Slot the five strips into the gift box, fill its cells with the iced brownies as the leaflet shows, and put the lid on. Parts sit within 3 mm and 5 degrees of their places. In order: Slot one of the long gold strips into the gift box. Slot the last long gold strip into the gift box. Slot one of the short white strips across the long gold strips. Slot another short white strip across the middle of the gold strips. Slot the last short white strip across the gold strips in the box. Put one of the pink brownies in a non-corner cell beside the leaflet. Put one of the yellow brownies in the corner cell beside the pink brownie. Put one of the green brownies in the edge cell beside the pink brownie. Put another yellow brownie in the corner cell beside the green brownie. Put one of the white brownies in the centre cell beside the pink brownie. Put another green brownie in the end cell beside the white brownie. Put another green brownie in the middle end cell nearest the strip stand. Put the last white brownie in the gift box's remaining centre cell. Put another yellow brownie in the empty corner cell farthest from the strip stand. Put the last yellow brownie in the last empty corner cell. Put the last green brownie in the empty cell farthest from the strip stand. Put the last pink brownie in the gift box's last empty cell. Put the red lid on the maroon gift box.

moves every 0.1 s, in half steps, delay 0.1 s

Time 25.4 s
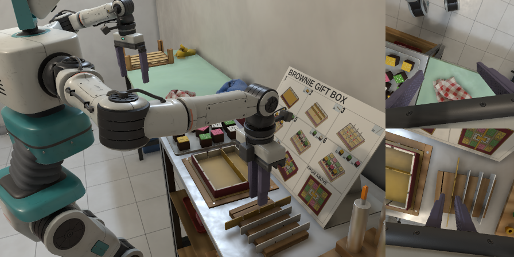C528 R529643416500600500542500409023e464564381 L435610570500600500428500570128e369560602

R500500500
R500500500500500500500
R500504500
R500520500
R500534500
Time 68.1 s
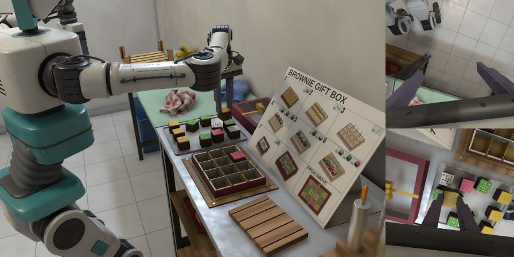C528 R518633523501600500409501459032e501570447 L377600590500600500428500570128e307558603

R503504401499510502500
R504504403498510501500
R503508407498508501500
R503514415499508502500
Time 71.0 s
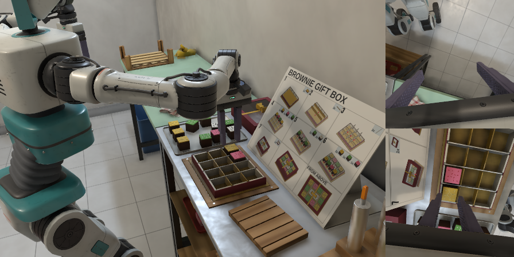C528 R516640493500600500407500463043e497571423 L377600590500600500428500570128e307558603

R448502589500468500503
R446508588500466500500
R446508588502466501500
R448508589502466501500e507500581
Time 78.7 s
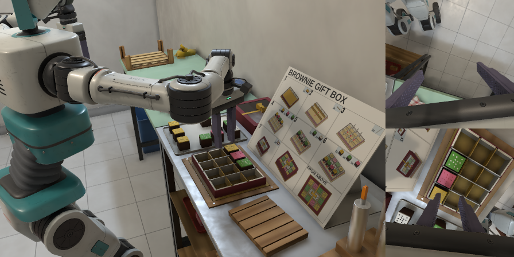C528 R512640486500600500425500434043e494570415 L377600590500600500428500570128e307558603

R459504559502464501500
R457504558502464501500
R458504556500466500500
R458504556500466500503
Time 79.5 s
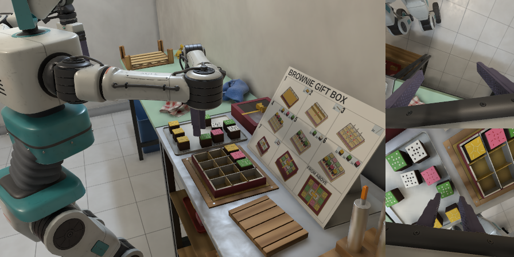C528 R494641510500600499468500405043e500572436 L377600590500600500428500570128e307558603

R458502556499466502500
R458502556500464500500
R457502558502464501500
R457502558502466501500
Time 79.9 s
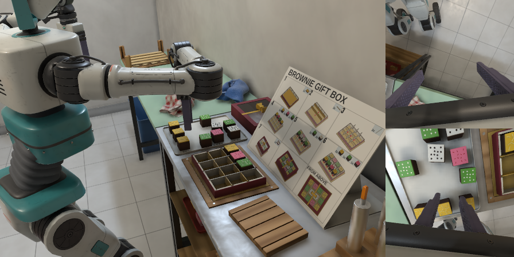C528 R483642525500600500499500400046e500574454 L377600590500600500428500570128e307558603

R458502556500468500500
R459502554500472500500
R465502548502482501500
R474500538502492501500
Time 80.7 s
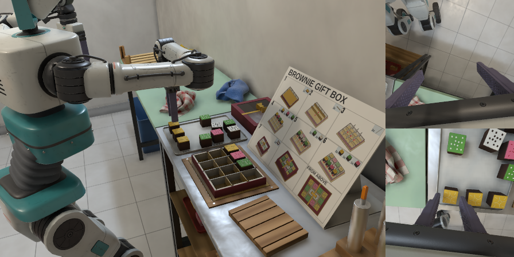C528 R471642541500600500524500403046e497575470 L377600590500600500428500570128e307558603

hold
R499516498500502500500
R497532497500504500497
R499534498
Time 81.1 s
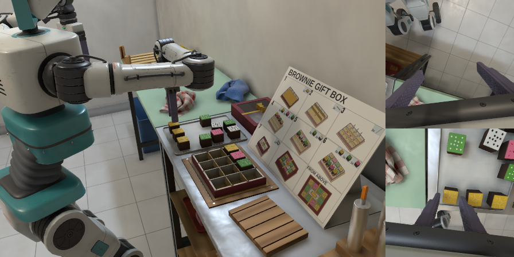C528 R471645540500600500523500403046e497576470 L377600590500600500428500570128e307558603

R500526500
R500514500
R500504500500500500496
hold
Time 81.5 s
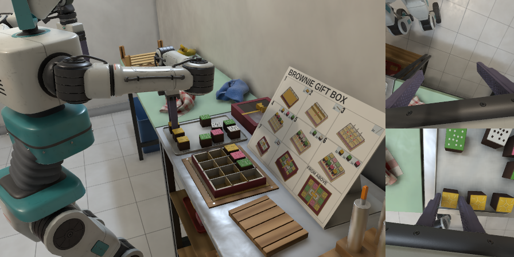C528 R471649540500600500522500402041e497578470 L377600590500600500428500570128e307558603

R500500500500500500497
hold
R500500500500500500497
hold
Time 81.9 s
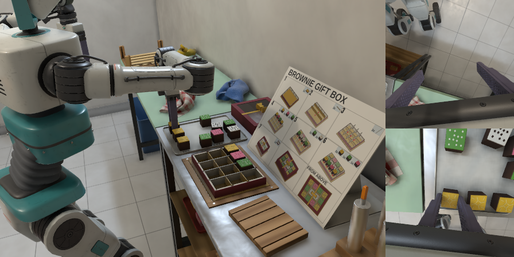C528 R471649540500600500522500402038e497578470 L377600590500600500428500570128e307558603

R500500500500500500497
hold
hold
R500472500
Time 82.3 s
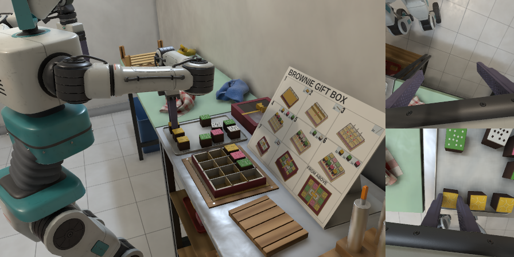C528 R471649540500600500522500402033e497578470 L377600590500600500428500570128e307558603

R503444497
R515436479500506500500e511460476
R529444459500512500500e514466454 Le496498499
R540464443500524500500
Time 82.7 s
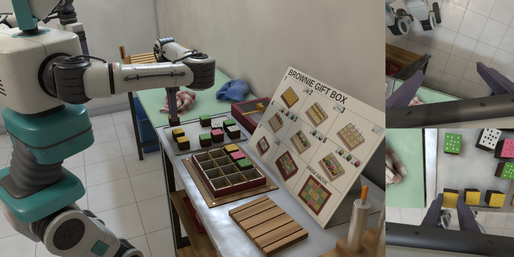C528 R473638537500600500519500402033e499571464 L377600590500600500428500570128e307558603

R545484434498532499500
R546496430498536499500
R548500431500536500500
R548502431500536500500
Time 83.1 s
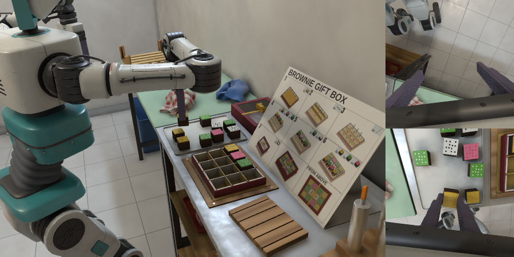C528 R482635524500600500498500400033e501571452 L377600590500600500428500570128e307558602

R548500431498536501500
R547500433498536501500
R546500432500536500500
R546500430500536500500
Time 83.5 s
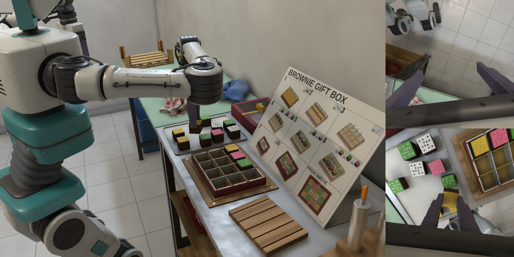C528 R493635509500600500470500405033e500570434 L377600590500600500428500570128e307558602

R548498431498536499500
R547498433498536499500
R548498431500536500500
R546498430500536500500
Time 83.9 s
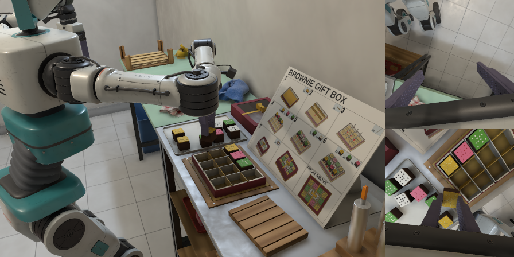C528 R505634492500600500442500419033e494569415 L377600590500600500428500570128e307558602

R546498430498536499500
R547498433498536499500
R547500433498536499500
R548502431498536499500
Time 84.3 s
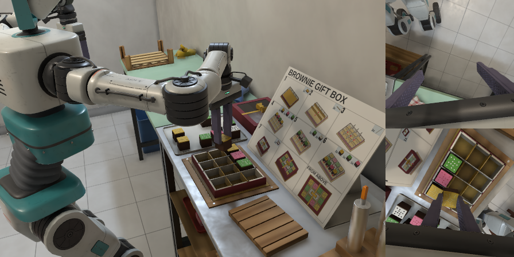C528 R515634476500600500421500438033e488568405 L377600590500600500428500570128e307558602

R548506431500534500500
R547510433500532500500
R544512436498528499500
R535512446498516499500
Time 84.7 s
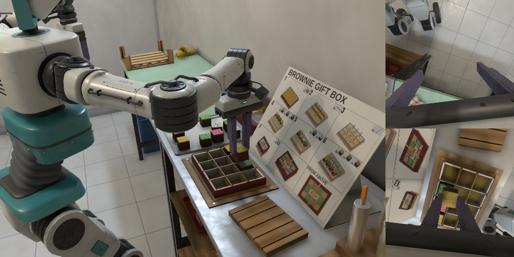C528 R526636461499600500408500461033e484567398 L377600590500600500428500570128e307558602

R527512460501506498500
R515506479
hold
R500500500498500499500
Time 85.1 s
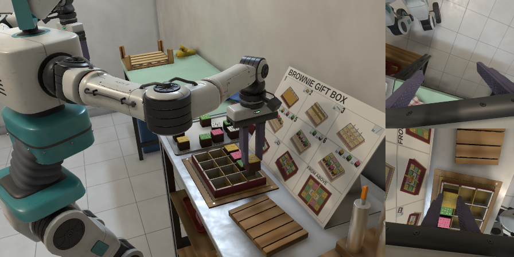C528 R531638454500600500406500466033e482567397 L377600590500600500428500570128e307558602

hold
hold
R500520500
R499538502500502500500
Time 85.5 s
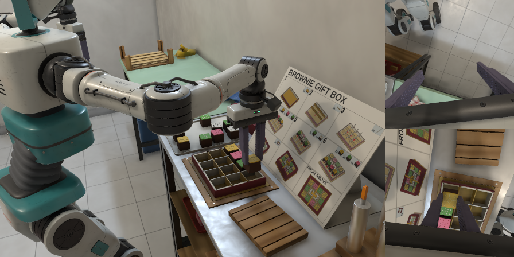C528 R531638454500600500406500466033e482567397 L377600590500600500428500570128e307558602

R500540500
R500534500
R500526500
R500520500500500500506
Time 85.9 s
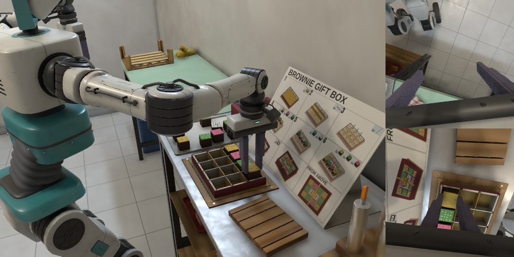C528 R531647454500600500406500467033e483568397 L377600590500600500428500570128e307558602

R500512500
hold
hold
hold
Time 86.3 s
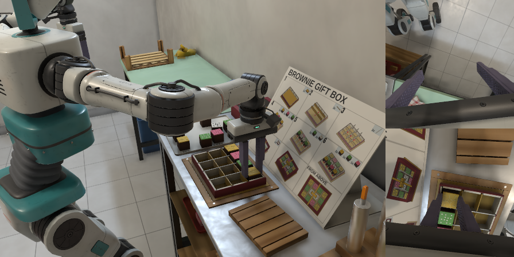C528 R531649454500600500406500467039e483568398 L377600590500600500428500570128e307558602

hold
R500476500
R500452508
R497454539
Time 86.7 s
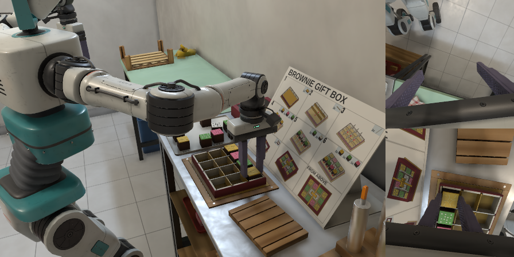C528 R531645454500600500406500467039e483568397 L377600590500600500428500570128e307558602

R493470571500502500504
R494486590e538504553 Le500502500
R492496596500502500506e543502565
R491500598
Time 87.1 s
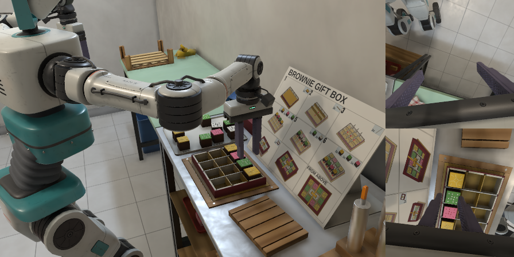C528 R529639470500600500405500468045e491569409 L377600590500600500428500570128e307558603

R491506598500502500500
R491506598502504501500
R491504598
R493504598500502500500
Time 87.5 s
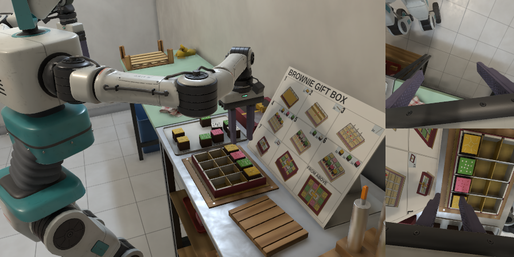C528 R527640492500600500405500470045e498571426 L377600590500600500428500570128e307558603

R494506596501502498503
R495506593501502498500
R495506584
R496504568502502501500
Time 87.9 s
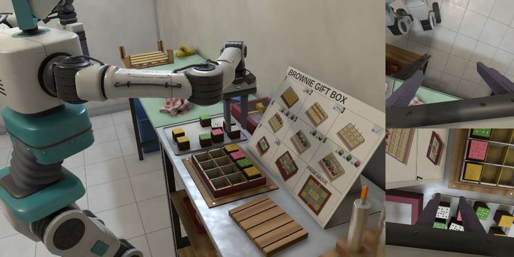C528 R526641513500600499404499471048e501573445 L377600590500600500428500570128e307558603

R499504546502502499497
R499502523
hold
hold
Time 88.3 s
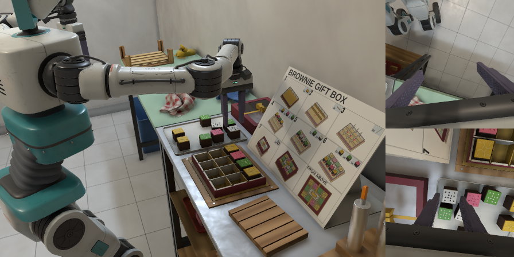C528 R526642522500600500404500472048e501573451 L377600590500600500428500570128e307558603

hold
hold
hold
R500516500
R500530500500498500497
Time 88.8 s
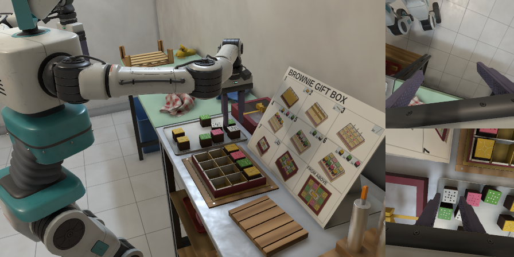C528 R526642522500600500404500472045e501573451 L377600590500600500428500570128e307558603

R500532500
R500526500
R498516499
hold
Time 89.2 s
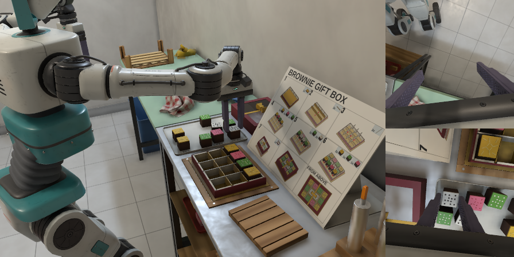C528 R525649522500600500404500471042e500576451 L377600590500600500428500570128e307558603

hold
R502498501500500500497
R502498501500500500496
R500500500
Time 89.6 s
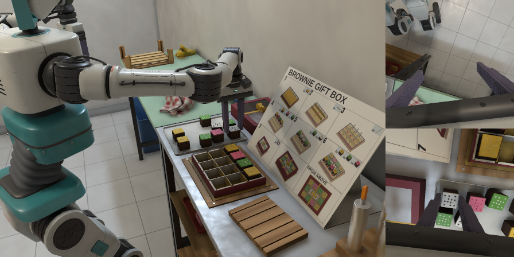C528 R526649522500600500404500471042e500576451 L377600590500600500428500570128e307558603

hold
hold
R500500500500500500497
hold
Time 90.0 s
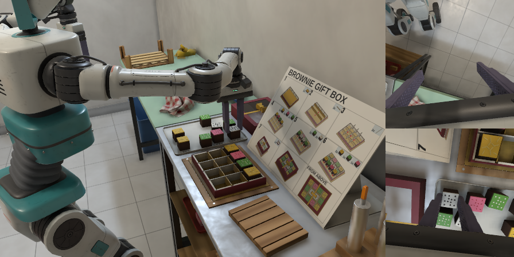C528 R525649522500600500404500471035e500576451 L377600590500600500428500570128e307558603

R500500500500500500497
hold
hold
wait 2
R500474500
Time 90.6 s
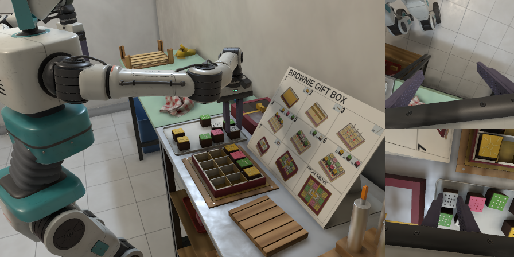C528 R525649522500600500404500471032e500576451 L377600590500600500428500570128e307558603

R499448498e503474497
R495430488e504464487
R490428470
R484450441
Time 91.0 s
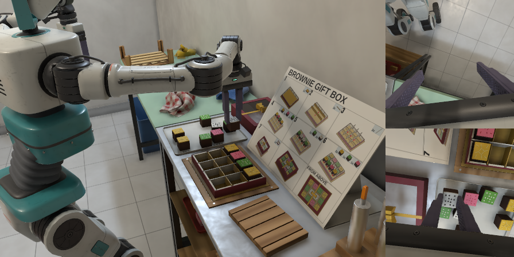C528 R524635518501600500404501471032e501570447 L377600590500600500428500570128e307559603

R477478416
R474494406499498502500
R473500404
R473504404
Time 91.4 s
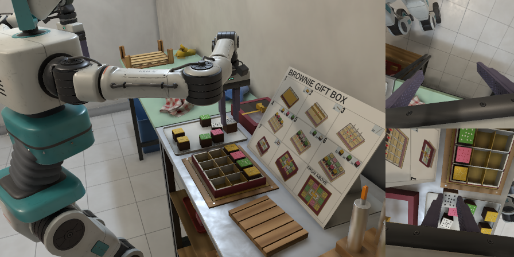C528 R520632501501600501404501471032e499569432 L377600590500600500428500570128e307558603

R472508406
R473514410
R477518418498498501500
R482520436
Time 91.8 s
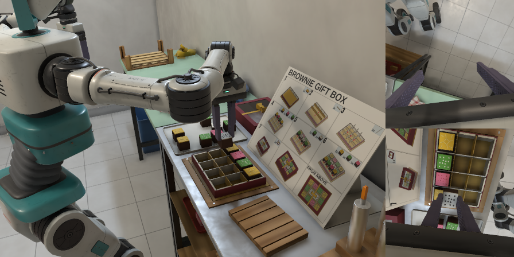C528 R513635479501600500405501470032e490568407 L377600590500600500428500570128e307558603

R487518459
R494510479
hold
R500500500
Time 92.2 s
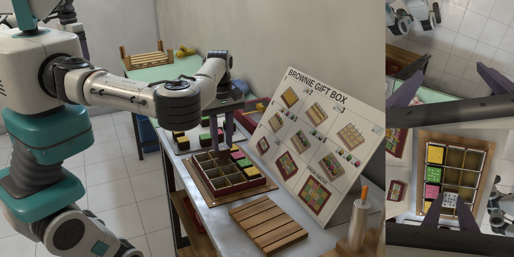C528 R512638473500600500405500470032e487568402 L377600590500600500428500570128e307558603

hold
R500504500
R500520500500498500500
R500536500
R500540500
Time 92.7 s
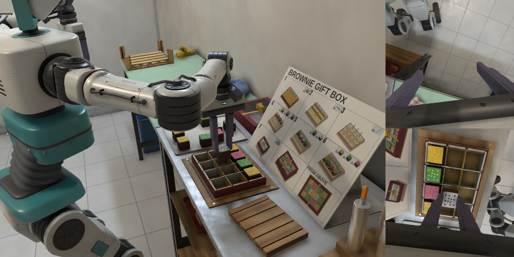C528 R512641473500600500405500469032e487569402 L377600590500600500428500570128e307558603

R500534500
R500526500
R500520500502500501506
R500512500
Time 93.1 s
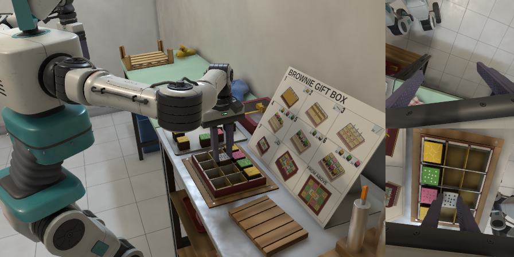C528 R512647473500600500405500469032e487570403 L377600590500600500428500570128e307558603

hold
hold
hold
hold
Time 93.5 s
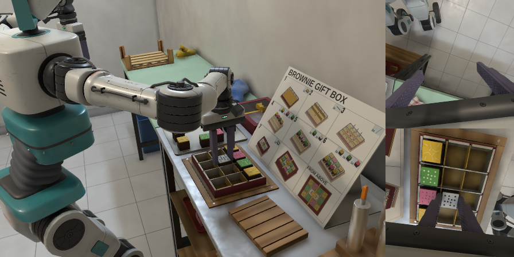C528 R512649473500600500405500469038e487570403 L377600590500600500428500570128e307558603

R500474500
R500452506498500499500
R499454537496500499500
R497470572494502498503e544498570
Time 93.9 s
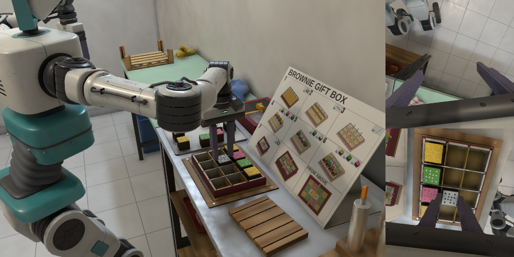C528 R512643473500600500405500469038e487569403 L377600590500600500428500570128e307558603

R500486590490504497500
R501496594489504497505
R501504594489502497500
R505506595490502497500
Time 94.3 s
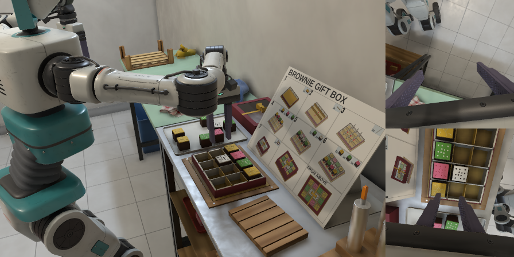C528 R511639494502600492404499471043e499570429 L377600590500600500428500570128e307558603

R505506595491504495500
R502506597491504495504
R498504596490502497500
R494502594490502497500
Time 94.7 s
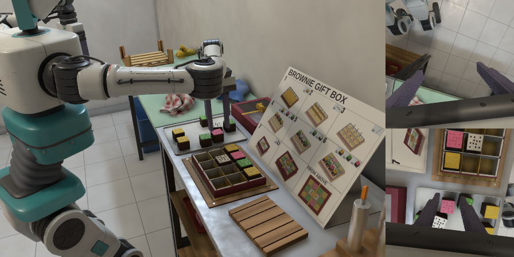C528 R512641513504599485404499473047e501571449 L377600590500600500428500570128e307558603

R486502594491504495500
R476502593491504495500
R470502587491502495500
R466502578493502496500
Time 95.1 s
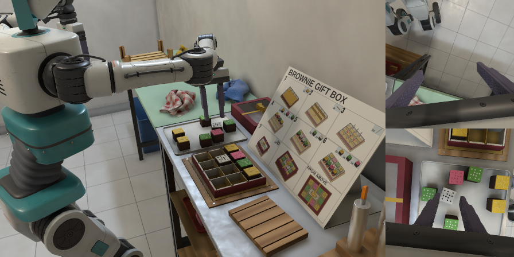C528 R509641534505597477403499476047e495572476 L377600590500600500428500570128e307558603

R468502559
R476500539
R488500519
hold
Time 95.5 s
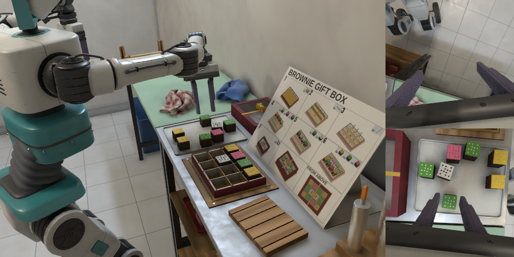C528 R502641547506596473403500477047e487572492 L377600590500600500428500570128e307558603

hold
R500500500500500500500
hold
hold
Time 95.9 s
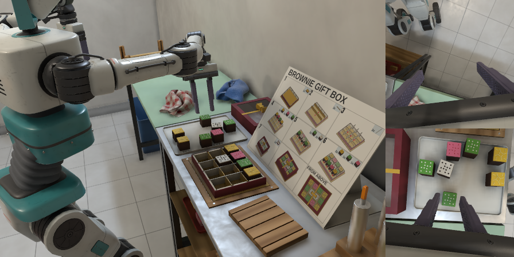C528 R501641548506596473403500477047e486572492 L377600590500600500428500570128e307558603

R501516498
R501532498500500500497
R500534500
R500528500
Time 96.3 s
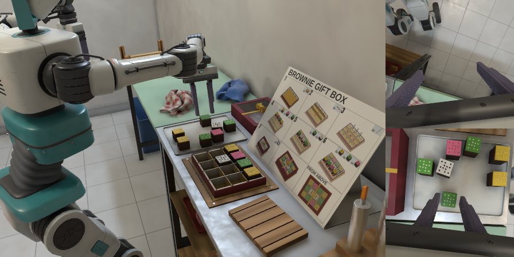C528 R501646548506596473403500477047e486575492 L377600590500600500428500570128e307558603

R500516500500500500496
hold
R500500500500500500497
hold
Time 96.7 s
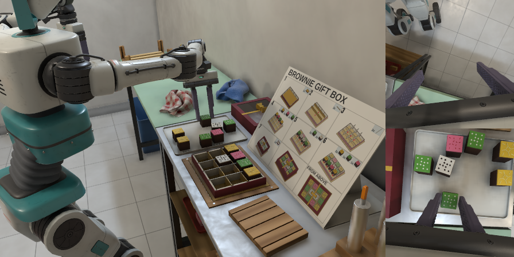C528 R501649548506596473403500477040e486576493 L377600590500600500428500570128e307558603

R500500500500500500497
hold
R500500500500500500497
hold
